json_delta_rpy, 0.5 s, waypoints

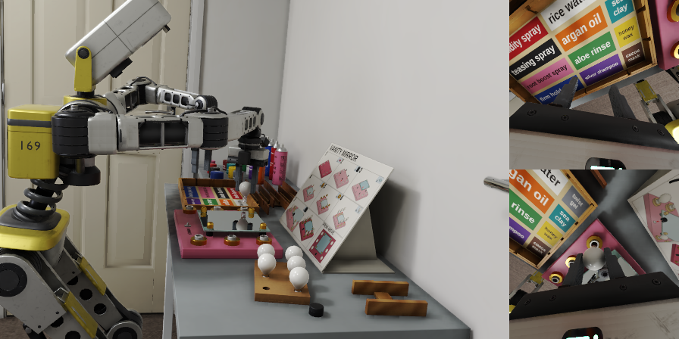R 484 100 107, 0 0 -100, 86 -50 0, 36. L 369 299 122, -1 0 -100, -65 -76 0, 58. Base. Camera 205 -1303 430, 21 96 -18, 98 -19 8

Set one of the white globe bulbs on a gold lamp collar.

{"right": {"position": {"x": -0.2, "y": 0.4, "z": -8.9}, "rotation": {"roll": 0.1, "pitch": -0.1, "yaw": 0.0}, "grip": 0.31}, "left": {"position": {"x": 0.0, "y": 0.1, "z": 0.0}}, "base": {"forward": 0.2, "left": 0.0, "turn_left": 0.0}}
